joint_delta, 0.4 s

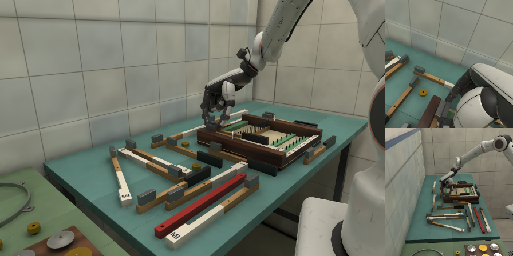R joints 64 41 83 32 62 -84, 488 -500 79, 7 34 -94, 95 -32 -4, 20, tips 21 37 177, 21 94 178, 9 63 93, -14 59 83, -30 58 75. Torso joints 486. Base. Camera 188 339 350, 39 -86 -31, -91 -41 -1

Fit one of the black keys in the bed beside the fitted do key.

R507498520537489461485t501506499i501494499m500500500r500500500l500500500
